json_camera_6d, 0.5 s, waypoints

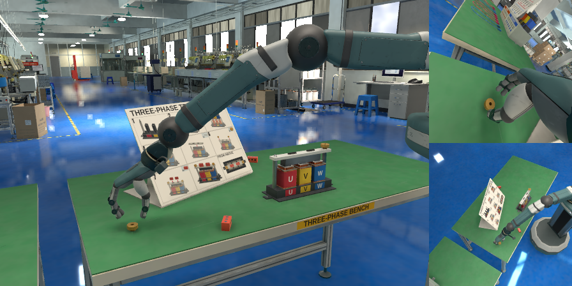R -211 177 876, 1 97 23, -99 -2 13, 45, tips 15 17 124, 24 77 125, 6 77 125. Base. Camera 416, -1 -97 -23
{"arm": {"position": [-0.211, 0.177, 0.876], "rotation": [-0.127, 0.228, -0.965, -0.992, -0.020, 0.126], "gripper": 0.045, "thumb": [0.015, 0.017, 0.124], "index": [0.024, 0.077, 0.125], "middle": [0.006, 0.077, 0.125]}, "base": [0.000, 0.000, 0.000]}

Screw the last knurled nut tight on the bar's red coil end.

{"arm": {"position": [-0.211, 0.206, 0.883], "rotation": [-0.131, 0.225, -0.966, -0.991, -0.015, 0.131], "gripper": 0.032, "thumb": [0.015, 0.024, 0.124], "index": [0.024, 0.070, 0.125], "middle": [0.006, 0.070, 0.125]}, "base": [0.000, 0.000, 0.000]}
